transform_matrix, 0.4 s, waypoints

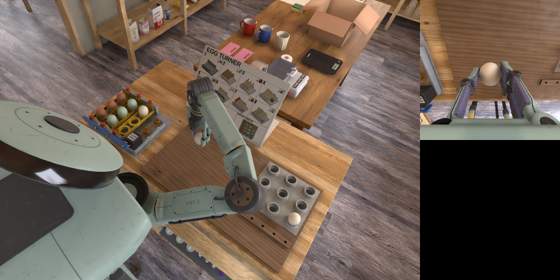R 587 88 142, 0 -1 -100, 18 -98 1, 41. Base. Camera 144 -388 985, 44 41 -80, 73 -68 4
matrix: 0.984 0.179 0.000 0.587 0.179 -0.984 -0.005 0.088 -0.001 0.005 -1.000 0.142; gripper: 0.041
base: 0.000 0.000 0.000

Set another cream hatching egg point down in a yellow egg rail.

matrix: 0.981 0.196 -0.003 0.540 0.196 -0.981 0.005 0.232 -0.002 -0.005 -1.000 0.142; gripper: 0.038
